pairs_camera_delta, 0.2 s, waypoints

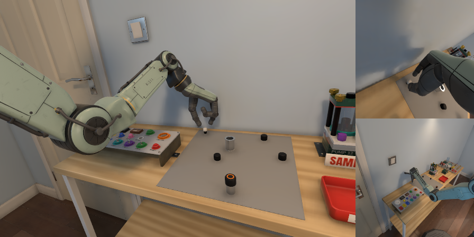R 104 11 736, 12 93 35, 99 -14 4, 13, tips 19 34 148, 21 79 150, 8 53 90, -13 48 80. Camera 333, -12 -93 -35

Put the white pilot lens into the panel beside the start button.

position x=+0 y=+3 z=+1 rotation rx=+0.1 ry=+0.0 rz=-0.2 grip=-1 thumb thumb_x=+0 thumb_y=+0 thumb_z=+0 index index_x=+0 index_y=+0 index_z=+0 middle middle_x=+0 middle_y=+0 middle_z=+0 ring ring_x=+0 ring_y=+0 ring_z=+0
